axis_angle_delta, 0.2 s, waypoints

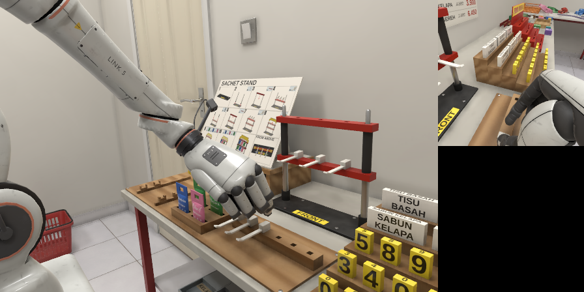R 531 -37 86, 50 0 -87, 0 -100 0, 7, tips 21 46 176, 22 87 178, 9 62 106, -14 57 94, -31 56 84. Base. Camera 89 -515 376, 57 79 -22, 80 -60 -7

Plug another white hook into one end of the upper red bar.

position: -0.3 -0.3 -1.1; rotation: 0.64 0.68 0.36 0.1; gripper: 0.8; thumb: 0.0 -0.1 0.0; index: 0.0 0.1 0.0; middle: 0.0 0.0 0.0; ring: 0.0 0.0 0.0; little: 0.0 0.0 0.0
